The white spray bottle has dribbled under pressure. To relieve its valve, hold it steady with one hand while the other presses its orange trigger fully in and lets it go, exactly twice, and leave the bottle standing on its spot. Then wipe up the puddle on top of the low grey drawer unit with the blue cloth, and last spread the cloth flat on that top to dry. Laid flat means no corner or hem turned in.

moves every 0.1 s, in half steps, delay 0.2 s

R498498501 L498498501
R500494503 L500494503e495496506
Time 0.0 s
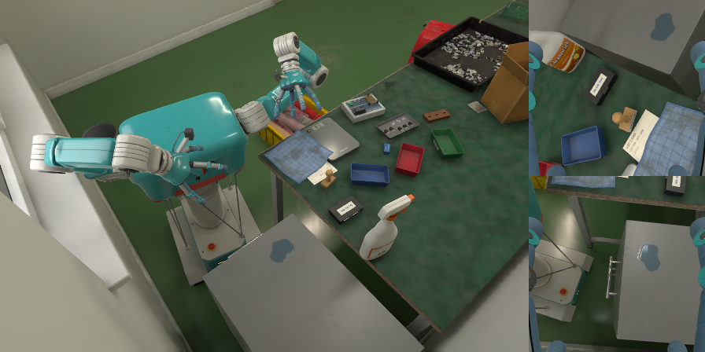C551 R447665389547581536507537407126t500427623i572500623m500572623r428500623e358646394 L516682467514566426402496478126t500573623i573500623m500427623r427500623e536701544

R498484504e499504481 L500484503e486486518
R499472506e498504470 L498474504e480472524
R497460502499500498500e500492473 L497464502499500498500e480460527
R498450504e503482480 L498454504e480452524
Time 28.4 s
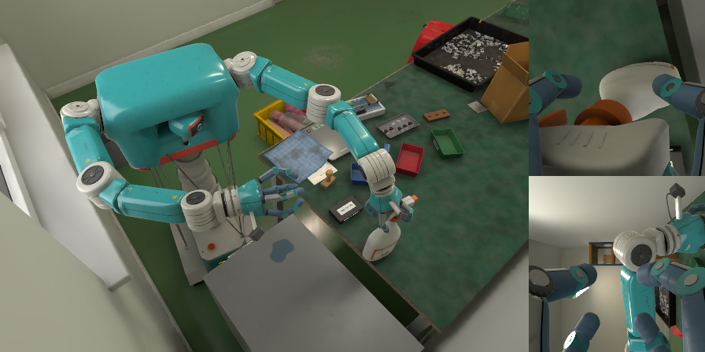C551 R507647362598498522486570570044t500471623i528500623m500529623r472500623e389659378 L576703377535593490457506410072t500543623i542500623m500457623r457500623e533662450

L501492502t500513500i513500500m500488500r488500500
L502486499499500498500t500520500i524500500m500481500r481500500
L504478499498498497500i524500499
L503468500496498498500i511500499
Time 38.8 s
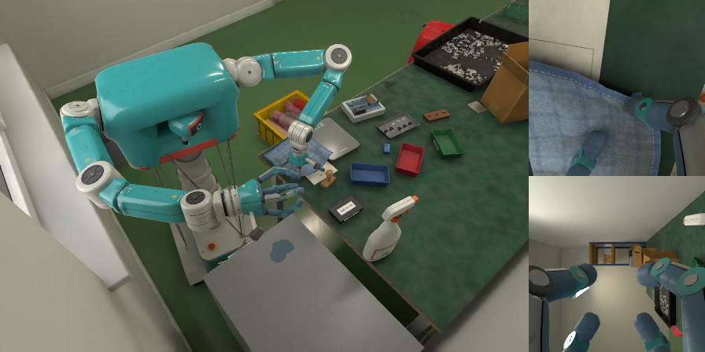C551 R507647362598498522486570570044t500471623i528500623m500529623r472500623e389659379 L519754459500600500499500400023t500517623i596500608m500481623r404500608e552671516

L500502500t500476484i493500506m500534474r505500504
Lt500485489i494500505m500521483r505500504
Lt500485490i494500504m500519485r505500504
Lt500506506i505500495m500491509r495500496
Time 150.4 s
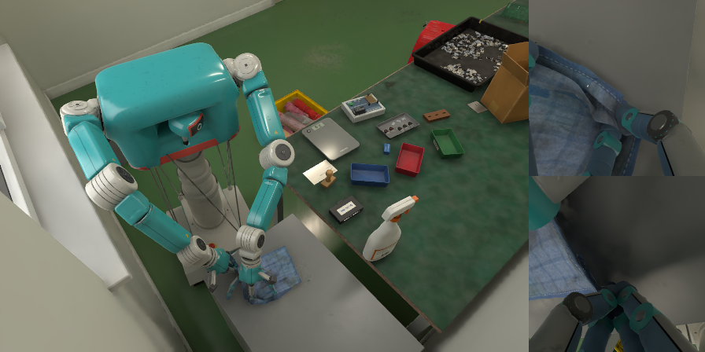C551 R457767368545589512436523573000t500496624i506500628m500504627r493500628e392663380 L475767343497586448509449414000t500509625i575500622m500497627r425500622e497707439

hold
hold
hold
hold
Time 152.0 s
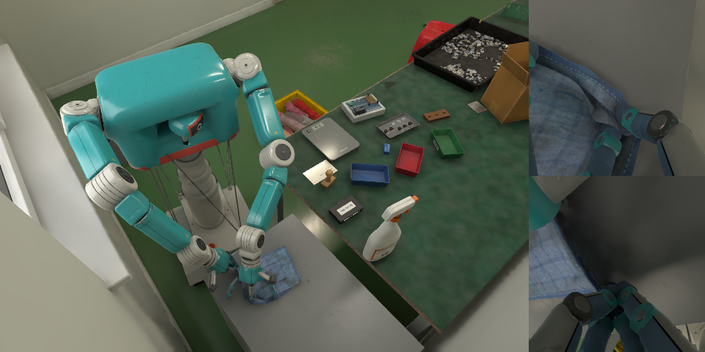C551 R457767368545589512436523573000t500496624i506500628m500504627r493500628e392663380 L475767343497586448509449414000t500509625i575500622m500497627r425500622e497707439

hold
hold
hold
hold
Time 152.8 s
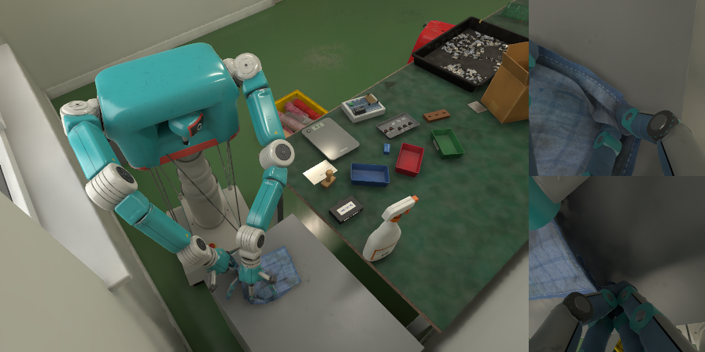C551 R457767368545589512436523573000t500496624i506500628m500504627r493500628e392663380 L475767343497586448509449414000t500509625i575500622m500497627r425500622e497707439

hold
L500496500t500472478i503500499m500541464r498500499
Lt500487489i511500494m500521483r489500494
Lt500504497i513500493m500496495r485500491
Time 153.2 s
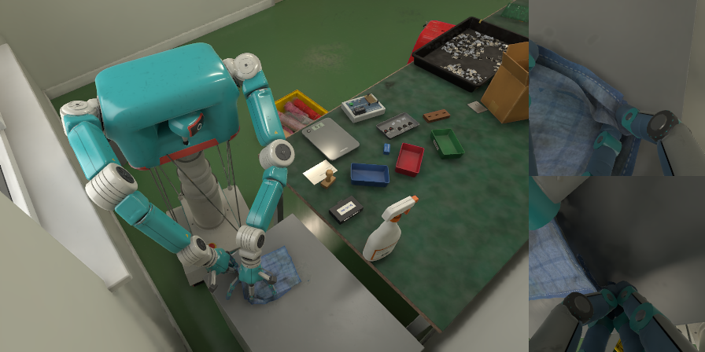C551 R457767368545589512436523573000t500496624i506500628m500504627r493500628e392663380 L475767343497586449509449414000t500509625i576500621m500497627r424500622e497707439

Lt500510499i515500491m500484497r483500489
Lt500511500i512500491m500481496r487500491
Lm500484500
Lt500502500m500493500
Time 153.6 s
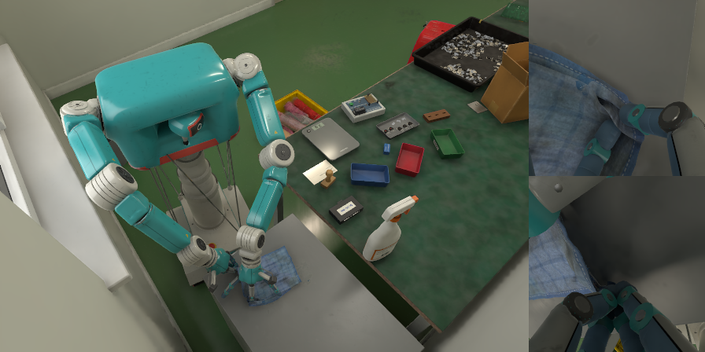C551 R457767368545589512436523573000t500496624i506500628m500504627r493500628e392663380 L475766343497586448509449415020t500518623i593500611m500484622r405500610e497707439

Lm500499501
Li501500499
L500496500
hold
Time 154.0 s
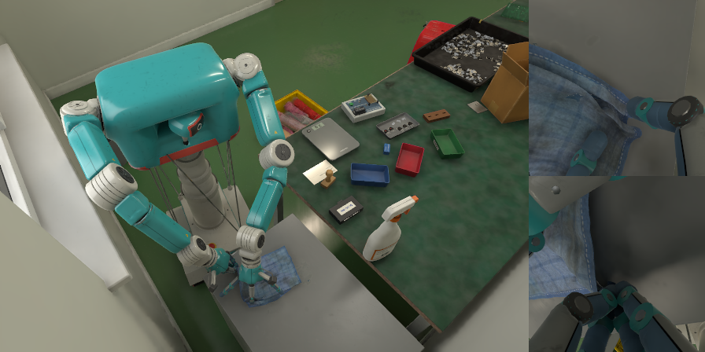C551 R457767368545589512436523573000t500496624i506500628m500504627r493500628e392663380 L475766343497586448509449415025t500519623i596500609m500481623r405500609e497707439

L499494498
L500494497
L500494497
L499494498
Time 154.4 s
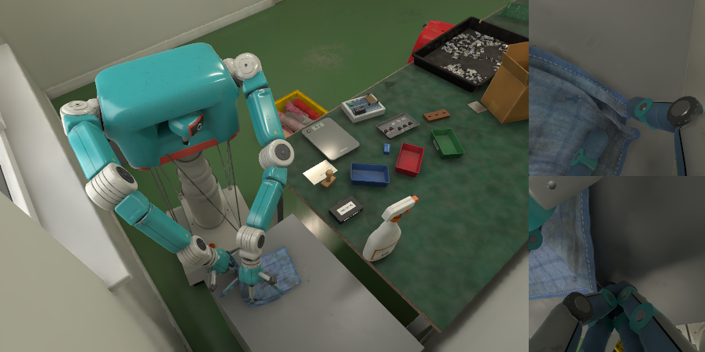C551 R457767368545589512436523573000t500496624i506500628m500504627r493500628e392663380 L475766342497586448509449414024t500519623i596500608m500481623r405500609e496706439

L499492498498498501500
L500488497496496505500
L502482499494492509500
L500476497490488514500
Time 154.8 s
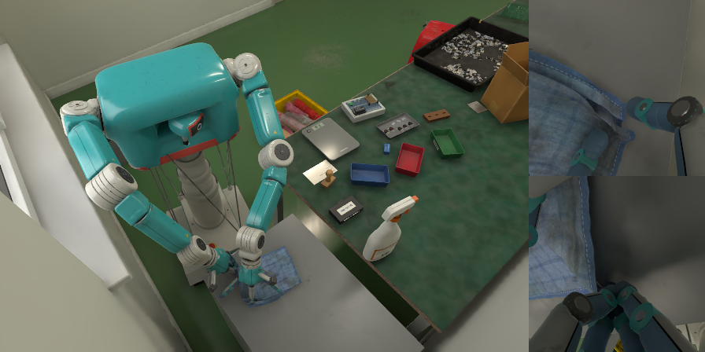C551 R457767368545589512436523573000t500496624i506500628m500504627r493500628e392663380 L475765342496585447511448415024t500519623i596500608m500481623r405500609e497706439

L502474496486486518500
L501474494483484522500
L500478493483482522500
L499480491483482522500
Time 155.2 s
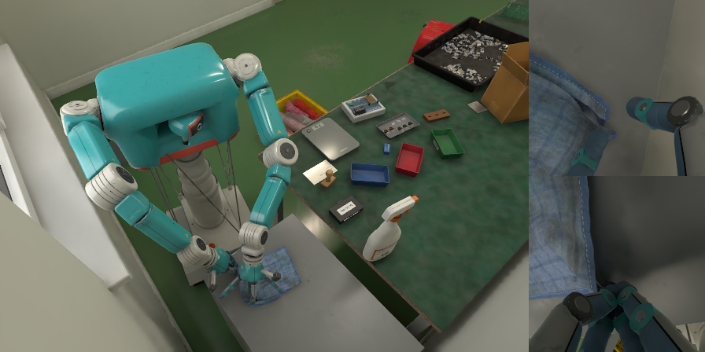C551 R457767368545589512436523573000t500496624i506500628m500504627r493500628e392663380 L475760340491578439527443423024t500519623i596500608m500481623r405500609e501709442

L499484491483482524500
L499484491483484522500
L497486492486486518500
L497488495490488514500
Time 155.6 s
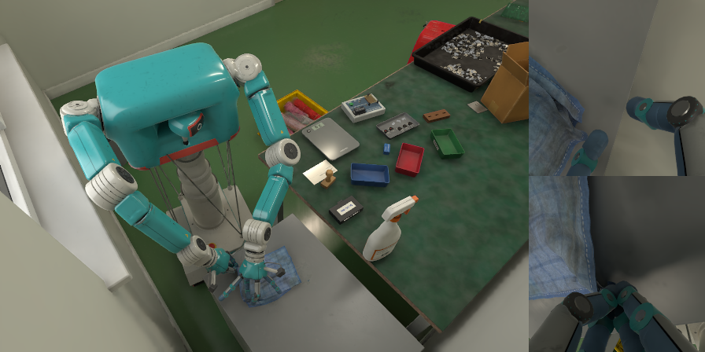C551 R457767368545589512436523573000t500496624i506500628m500504627r493500628e392663380 L475756337487567427548440436024t500519623i596500608m500481623r405500609e502713446

L498492497493492510500
L497496500496496505500
hold
hold
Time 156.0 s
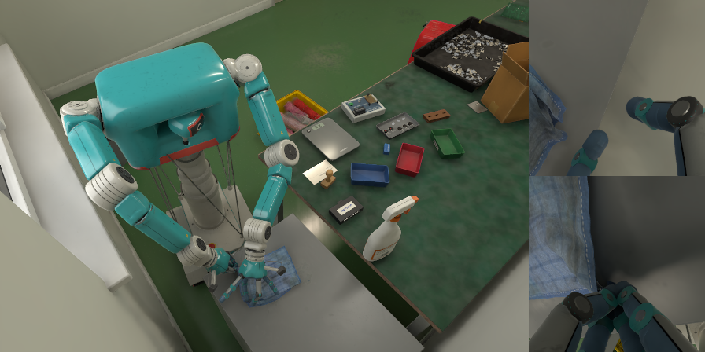C551 R457767368545589512436523573000t500496624i506500628m500504627r493500628e392663380 L475755337487563424555441442024t500519623i596500608m500481623r405500609e501716447

hold
L501496502497500500500t500495500m500504500
hold
L502498503497502500500t500495500m500505500
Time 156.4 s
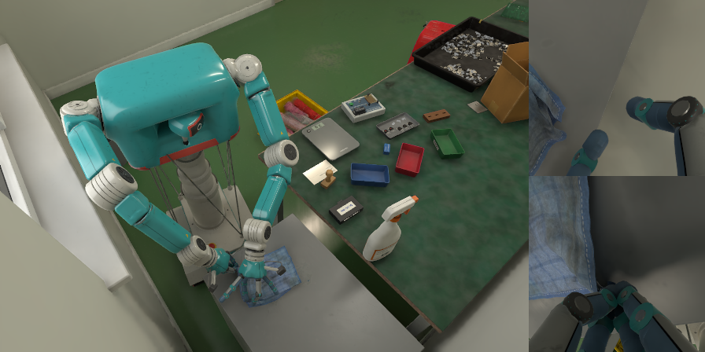C551 R457767368545589512436523573000t500496624i506500628m500504627r493500628e392663380 L475755337487563423555440442023t500518623i596500608m500482623r405500609e501716448

L501498504496502501500t500495500m500505500
L502500506496502501500t500495500m500505500
L502498506496502501500t500495500m500505500
L501498504494502499500t500495500m500505500
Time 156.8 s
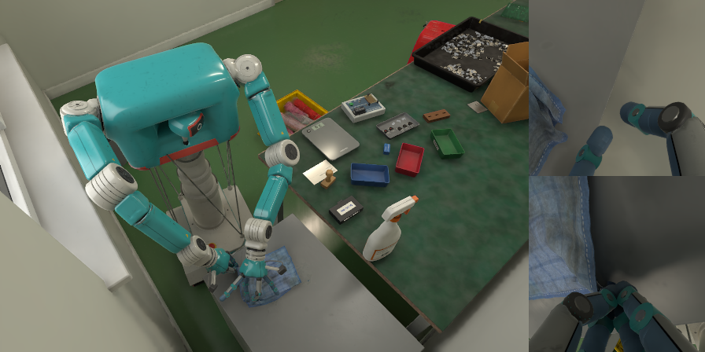C551 R457767368545589512436523573000t500496624i506500628m500504627r493500628e392663380 L475755337486560422555439443010t500511623i596500608m500487623r405500609e502717449

L501498504t500495500m500505500
L501500504497502500500t500495500m500505500
L501504504497502500500t500496500m500506500
L502510503497500500500t500496498m500506497r499500499
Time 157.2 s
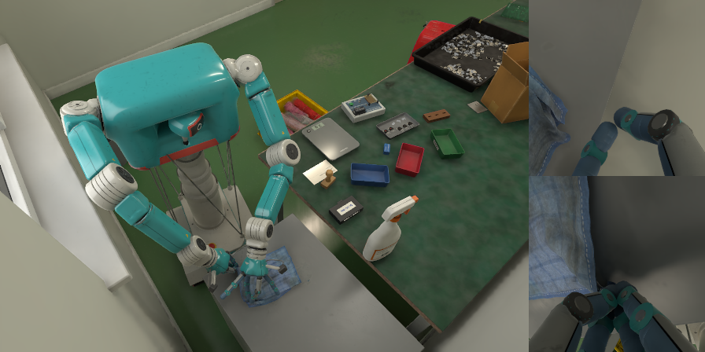C551 R457767368545589512436523573000t500496624i506500628m500504627r493500628e392663380 L475756338485558420554437444000t500505623i596500608m500493624r405500609e503718450

L501514502t500487492i498500502m500519487r501500501
L498512501t500492496i495500504m500512493r507500506
L498508501t500496498i495500504m500506497
L498502501i495500504r504500503
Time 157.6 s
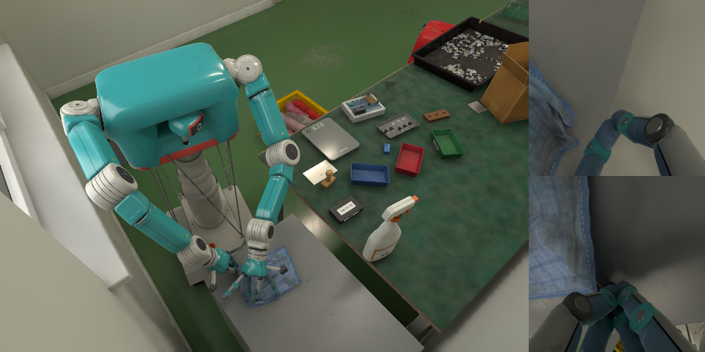C551 R457767368545589512436523573000t500496624i506500628m500504627r493500628e392663380 L476759338485557419553436445000t500503623i594500610m500495623r407500611e502719451

Lt500486491i496500503m500520487r501500500
Lt500477482i496500503m500532472r500500499
Lt500473477i494500504m500537464r501500500
Li494500504m500536464
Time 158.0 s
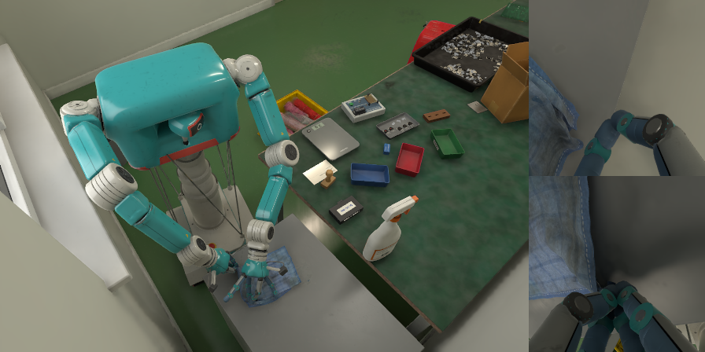C551 R457767368545589512436523573000t500496624i506500628m500504627r493500628e392663380 L476760338485557419553436445000t500503623i589500614m500495623r413500616e502719451

Li494500503r499500500
Li494500503r499500499
Lt500478482i494500503m500533470r501500500
Lt500484487i494500503m500526479r505500503
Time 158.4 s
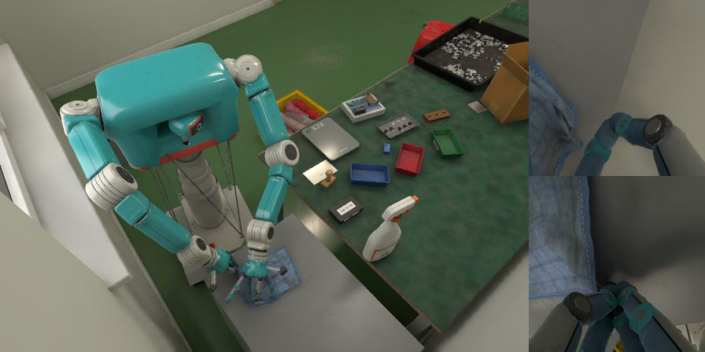C551 R457767368545589512436523573000t500496624i506500628m500504627r493500628e392663380 L476760338485557419554436445000t500502622i581500619m500495623r416500618e502719451

Lt500491493i494500503m500517488r506500503
Lt500498497i494500503m500507495r506500503
Lt500500499i497500502m500502498r503500501
Li503500499r500500499
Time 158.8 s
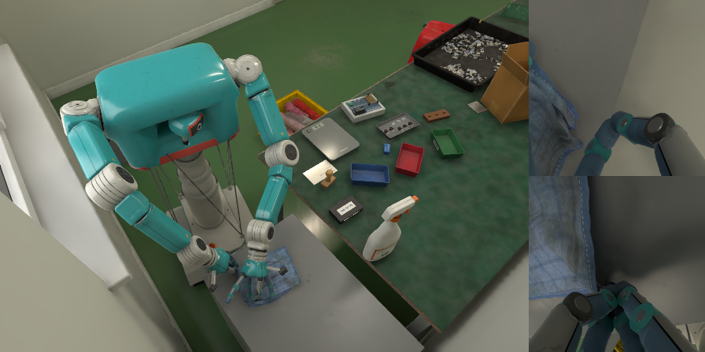C551 R457767368545589512436523573000t500496624i506500628m500504627r493500628e392663380 L476760338485557419554436445000t500504622i574500622m500495623r422500621e502719451

Li508500497r496500498
Li509500496r494500497
Li507500496r494500497
Li504500497r496500497
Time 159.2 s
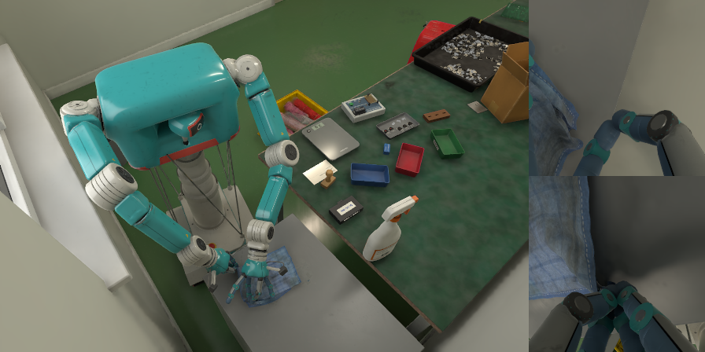C551 R457767368545589512436523573000t500496624i506500628m500504627r493500628e392663380 L476760338485557419554436445000t500505622i581500620m500494623r419500619e502719451

Li503500497r497500498
Li502500498
Lr498500499
hold
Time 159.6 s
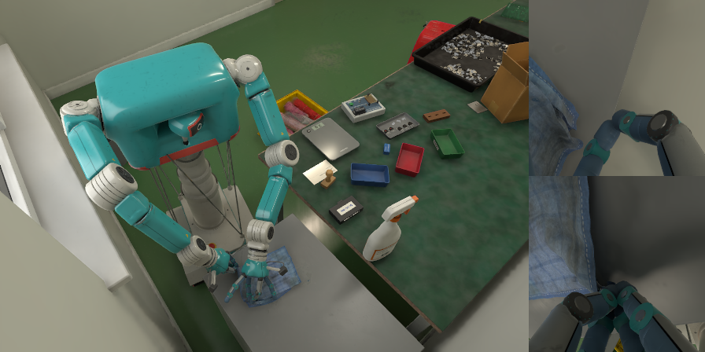C551 R457767368545589512436523573000t500496624i506500628m500504627r493500628e392663380 L476760338485557419554436445000t500505622i585500617m500494623r415500617e502719451

Li501500500
hold
hold
hold
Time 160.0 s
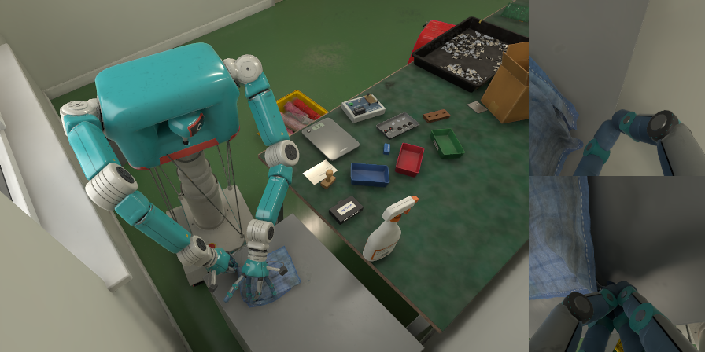C551 R457767368545589512436523573000t500496624i506500628m500504627r493500628e392663380 L476760338485557419554436445000t500505622i587500616m500494623r414500616e502719451

hold
hold
hold
hold
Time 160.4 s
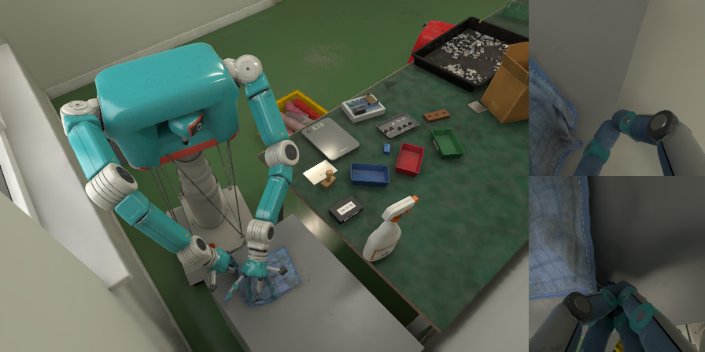C551 R457767368545589512436523573000t500496624i506500628m500504627r493500628e392663380 L476760338485557419554436445000t500505622i586500616m500494623r414500616e502719451

hold
L498498501
L498502501
L497504500
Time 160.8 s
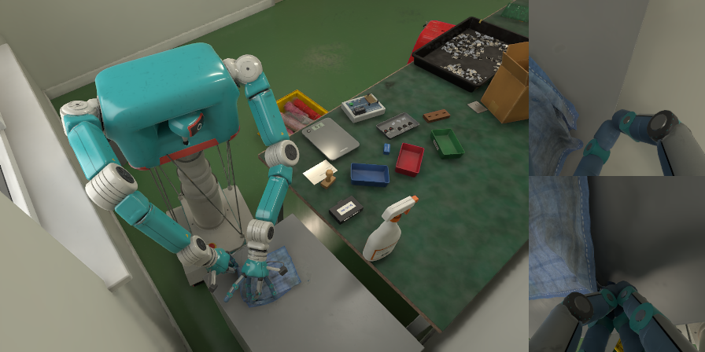C551 R457767368545589512436523573000t500496624i506500628m500504627r493500628e392663380 L475760338485557419554436445000t500505622i586500616m500494623r414500616e502719451

L496504498t500494497i501500500m500509495r499500500
L496502498t500484489i499500500m500523483r501500500
L500504500t500475480i498500501m500534468r502500501
L501506502t500475479i497500502m500535466r503500502
